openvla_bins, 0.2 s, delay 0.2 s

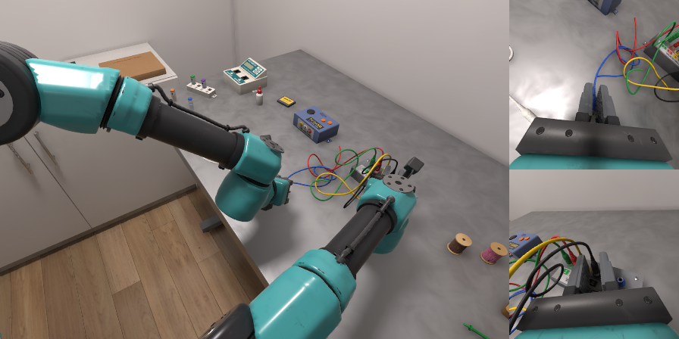R 333 16 693, 48 -51 72, 88 35 -34, 20. L 61 35 699, 45 -5 89, 87 25 -42, 9. Camera 567, 0 -70 -72

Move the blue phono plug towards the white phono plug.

128 128 128 128 128 128 53 128 138 125 127 102 114 0
